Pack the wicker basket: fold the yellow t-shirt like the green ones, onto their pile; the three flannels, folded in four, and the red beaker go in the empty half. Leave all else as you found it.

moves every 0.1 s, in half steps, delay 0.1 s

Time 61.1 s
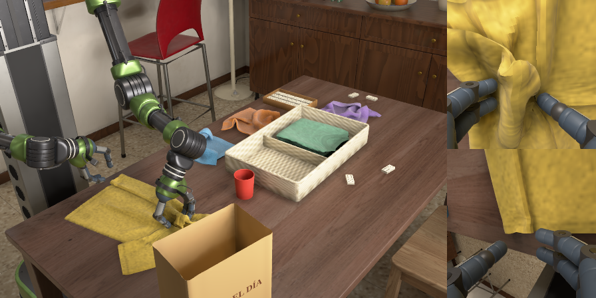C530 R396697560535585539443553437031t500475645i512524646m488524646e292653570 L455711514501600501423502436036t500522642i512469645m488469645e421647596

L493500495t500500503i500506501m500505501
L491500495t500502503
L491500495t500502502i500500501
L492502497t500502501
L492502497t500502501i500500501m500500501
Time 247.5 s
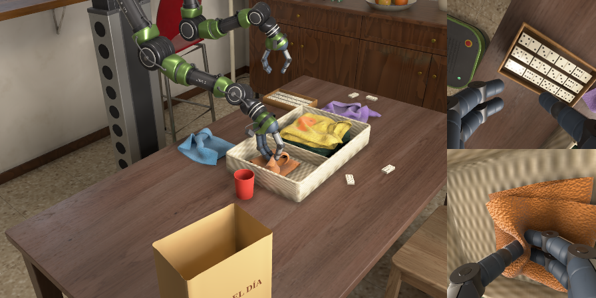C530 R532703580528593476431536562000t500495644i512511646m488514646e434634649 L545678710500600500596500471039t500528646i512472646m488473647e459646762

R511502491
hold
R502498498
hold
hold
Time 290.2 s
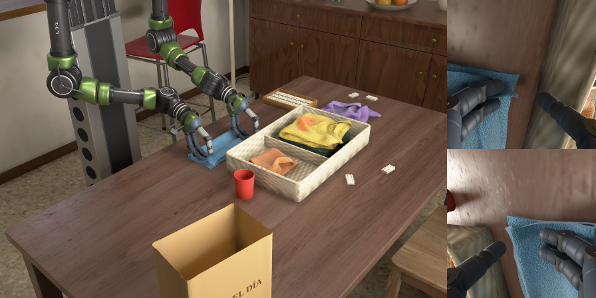C530 R474706597542582461445557561037t500474645i512529647m488527647e359645621 L514706628540584463568446451039t500526645i512472647m488469647e429645722

R500490498i500498500m500498500 L502490500i500503500m500501501
R502482498i500498500 L502482498m500502500
R502474500i500498500 L502474498m500503500
R500464502i500498499 L500464500
R496458502 L496458502m500503499
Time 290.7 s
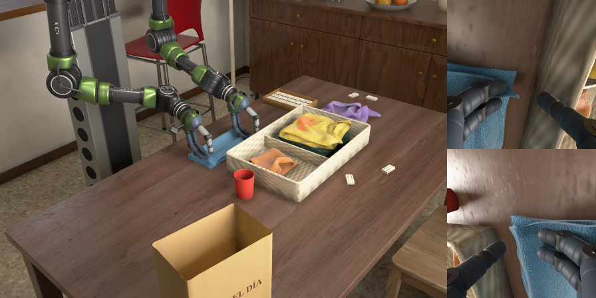C530 R475704596542582462445557561035t500474645i512527647m488525647e359645621 L514704628540584463569446451036t500526645i512475647m488471647e429645722

R492454505 L493452507m500503499
R491454507 L491454509
R493466507 L493468507
hold
L498494500
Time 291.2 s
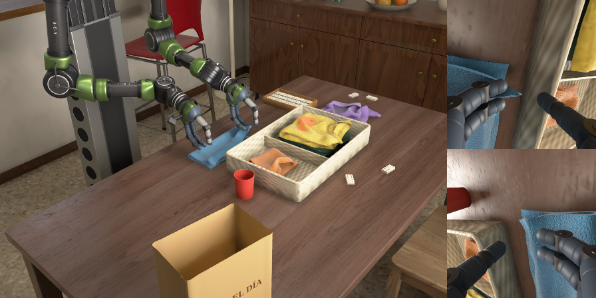C530 R474696597542582461445557560034t500474645i512525646m488525647e356644620 L514696629540584463568446451034t500526645i512475647m488474647e427644725

hold
hold
hold
L498498502502500498500t500496500i500505499m500504500
L498500502504500500500t500495500i500506499m500505500
L498504502510498499500t500495500i500506500m500505500
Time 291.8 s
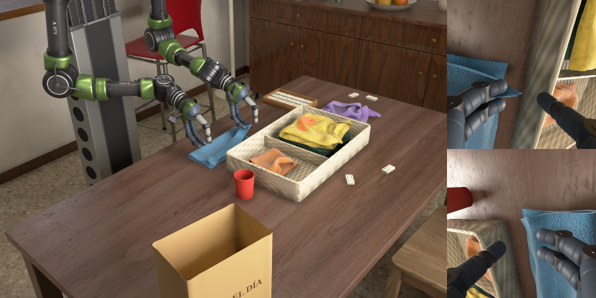C530 R474695597542582461445557560034t500474645i512525646m488525647e356644620 L514695629540584464568446451033t500525645i512476647m488475647e427644725

L500506500514498501500t500495500i500505500m500505500
L500508500518496500500t500495500i500504500m500505500
L500510500520496500500t500497499i500503499m500503499
L500514502522496500500t500490497i500508498m500508498
L500516502522496500500t500499500i500501500m500501500
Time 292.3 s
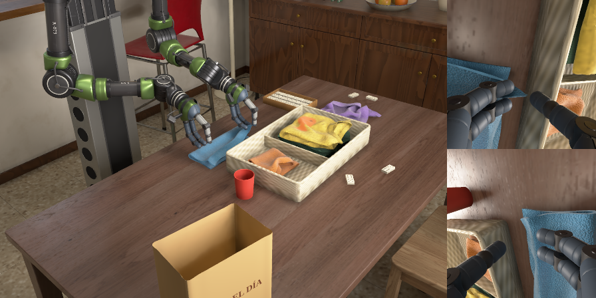C530 R474695597542582461445557560034t500474645i512525646m488525647e356644620 L514697629541587472569451447018t500518645i512483646m488483646e429645723

L500516500522496500500t500497499i500503499m500503499
L498518500522494500500t500495499i500504499m500504499
L498518498524494500500t500496499i500503499m500503499
L500518500524496500500t500499500i500501500m500501500
L500520500522496502500
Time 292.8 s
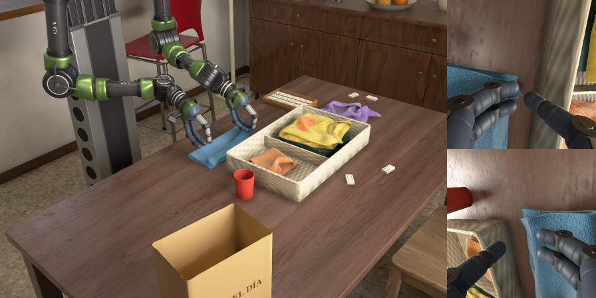C530 R474695597542582461445557560034t500474645i512525646m488525647e356644620 L514700629542590488571459442005t500510643i512489645m488488645e433645718

L500520500520496502500t500502501i500499501m500499501
L498522498518496500500t500502501
L500522496516496500500t500502501i500499501m500499501
L500524498514498499500
L502522498512498501500
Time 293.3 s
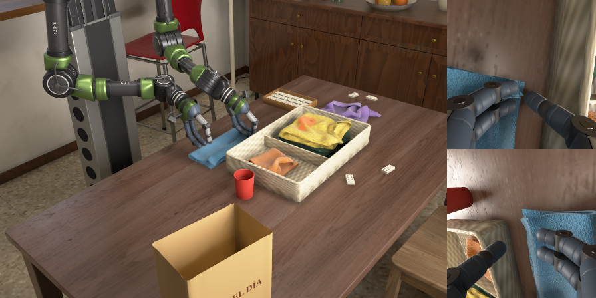C530 R474695597542582461445557560034t500474645i512525646m488525647e356644620 L514705629542591502573468439008t500513644i512488646m488487646e436646713

L500518498510498499500
L500514498
L500508500504498500500
Lm500499500
hold
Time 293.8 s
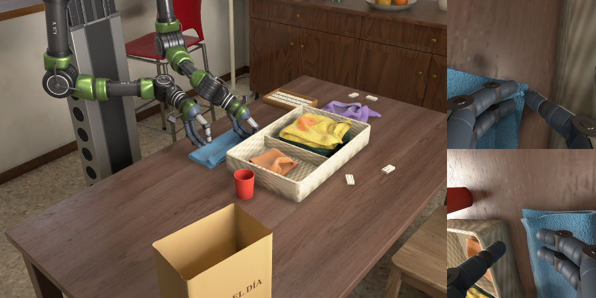C530 R474695597542582461445557560034t500474645i512525646m488525647e356644620 L514709629542590509573472438009t500513645i512487646m488487646e438646709

Lt500501501
hold
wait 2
Li500487500
Li500486501
Li500485501
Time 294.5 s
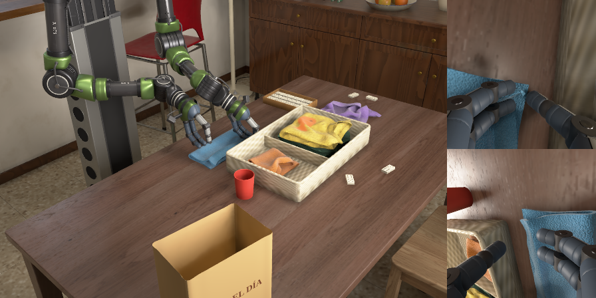C530 R474695597542582461445557560034t500474645i512525646m488525647e356644620 L515709629541591509574473438013t500514646i512482647m488487646e438646709

Li500484500
Li500485500
Li500488500
Li500493500
hold
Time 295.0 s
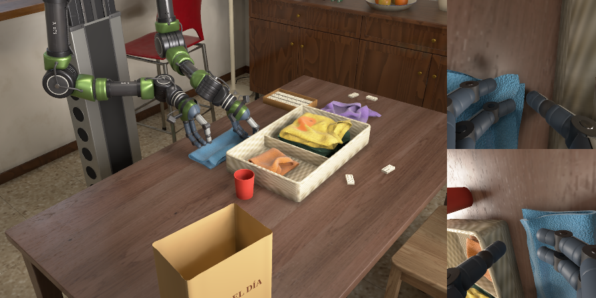C530 R474695597542582461445557560034t500474645i512525646m488525647e356644620 L515709629541591509574473438023t500514646i512462647m488487646e438646709

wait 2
R498498502502500504500t500501500i500499500m500498500 L496490502t500511500i500516500m500488501
R500496502507500505500t500505499i500497500m500496499 L496480502i500519499m500486501
R500494500511502511500t500502500i500499500m500498500 L494466505i500519499m500485501
R500494500515504513500t500499500m500501500 L495456507498500502500i500505499m500490500
R500496500521514510500 L495452513497498506500i500498500m500498500
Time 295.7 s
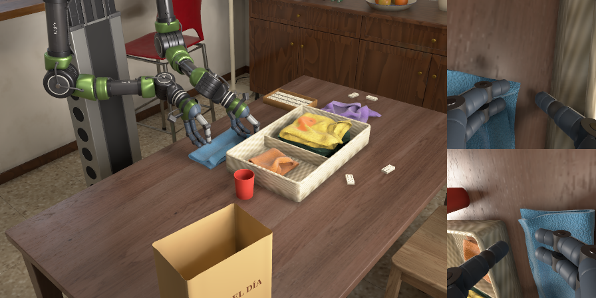C530 R474695597539585465443553563029t500477645i512524646m488522646e356644621 L514706629541591509574473438031t500525646i512480646m488473647e438646710

R500498500525526506500t500499500 L500452516495496511500m500503500
R498498502526534502500 L504458524493494513500i500497500m500505500
R496500502526538502500 L509462529491492515500
R496502502526538500500 L512466537491492515500
R496504502526538500500 L514468541491492515500
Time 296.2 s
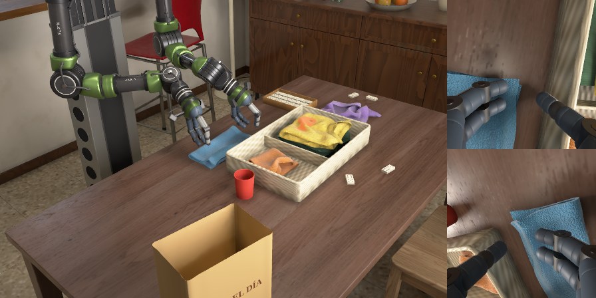C530 R473695597531591474455538581032t500475645i512524646m488524647e362645621 L515697633534594507578476442032t500525646i512476646m488476647e437646712

R496504502526538500500 L518470543491492515500
R496504502526538500500 L518472544491492515500
R496506502528538499500 L520474544491492515500
R496506500528538499500 L520476544493494515500
R494506501528538499500 L520476542493494515500
